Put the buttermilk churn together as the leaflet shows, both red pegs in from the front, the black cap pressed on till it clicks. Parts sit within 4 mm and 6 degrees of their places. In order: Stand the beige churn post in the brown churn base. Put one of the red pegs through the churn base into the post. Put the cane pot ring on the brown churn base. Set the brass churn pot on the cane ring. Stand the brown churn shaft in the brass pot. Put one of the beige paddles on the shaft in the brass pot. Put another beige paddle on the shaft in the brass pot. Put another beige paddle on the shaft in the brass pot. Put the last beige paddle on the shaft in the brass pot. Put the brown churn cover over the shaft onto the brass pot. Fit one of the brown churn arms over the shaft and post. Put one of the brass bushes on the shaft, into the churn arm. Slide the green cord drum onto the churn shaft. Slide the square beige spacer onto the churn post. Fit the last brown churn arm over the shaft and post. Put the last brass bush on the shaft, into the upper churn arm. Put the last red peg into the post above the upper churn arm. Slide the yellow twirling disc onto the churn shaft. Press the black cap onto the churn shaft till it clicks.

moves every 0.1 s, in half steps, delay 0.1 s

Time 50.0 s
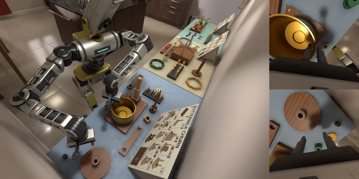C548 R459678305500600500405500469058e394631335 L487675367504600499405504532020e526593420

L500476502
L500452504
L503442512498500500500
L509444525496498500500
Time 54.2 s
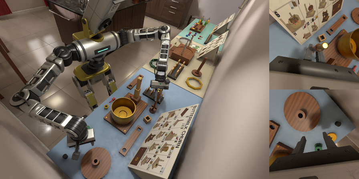C548 R459678305500600500405500469058e394631335 L558666376500582442400500499013e565598476

L500494500
L500472500
L498446500500498500500e493474509
L488426497500496500500e489462507
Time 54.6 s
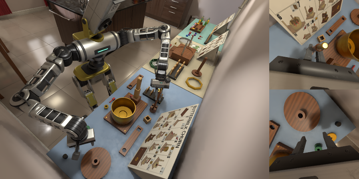C548 R459678305500600500405500469058e394631335 L558662376500582442400500499013e565597477

L475416492500496500500e484456498
L456412486500492500500e479450488
L440412482500488500500
L423412475502486500500
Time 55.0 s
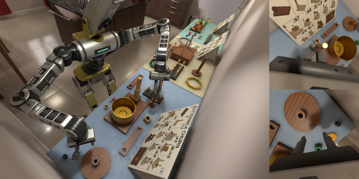C548 R459678305500600500405500469058e394631335 L551644374503582442400500494013e561588477

L415416472502484500500
L403430469500484500500
L394450466498484500500e436438442
L388472465500484500500e427442435
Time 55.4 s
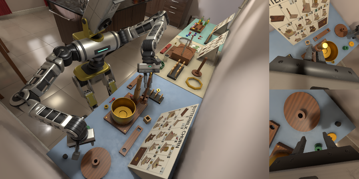C548 R459678305500600500405500469058e394630335 L531627368510582444402500483013e552574468

L390490467500486500500e425456433
L407502471498488500500
L428512479498490500500
L452532487
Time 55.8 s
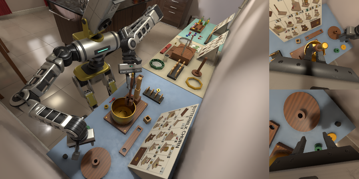C548 R459678305500600500405500469058e394631335 L509625361516582445404500472013e537565454

L471552491500498500500
L487564495
L496568500
L500568502
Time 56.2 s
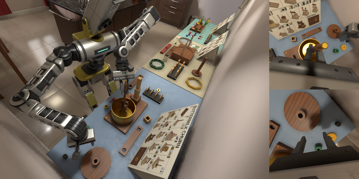C548 R459678305500600500405500469058e394631335 L504637360517582445404500470013e531565446

L500566500e493514475
L500560500e492512477
L500548500
L500528502
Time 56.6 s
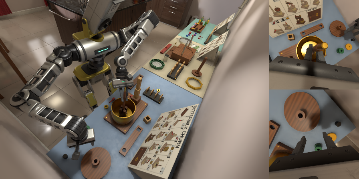C548 R459678305500600500405500469058e394631335 L504651360517582445404500471013e530568441

hold
hold
hold
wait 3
L500500500498500500500
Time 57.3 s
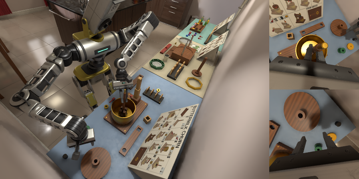C548 R459678305500600500405500469058e394631335 L504653360517582445404500471013e530569440

L502502500496500500500
L502502500
L500502500
L500504500
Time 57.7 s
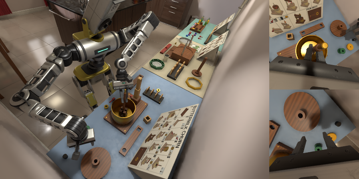C548 R459678305500600500405500469058e394631335 L504653360517581444404499471013e530569440

L500508500
L500510500
L498508500
L500508500
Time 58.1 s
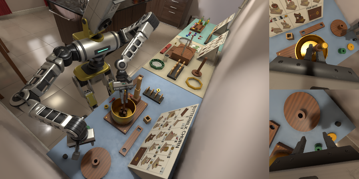C548 R459678305500600500405500469058e394631335 L504655360517581444404499471013e530570439

L500508500
L500508498
hold
L500502500
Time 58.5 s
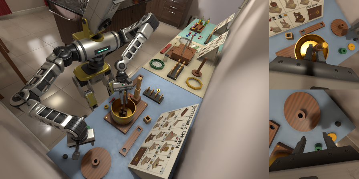C548 R459678305500600500405500469058e394631335 L504656360517581444404500471013e530571438

hold
hold
L500500500
L500500500500500500514
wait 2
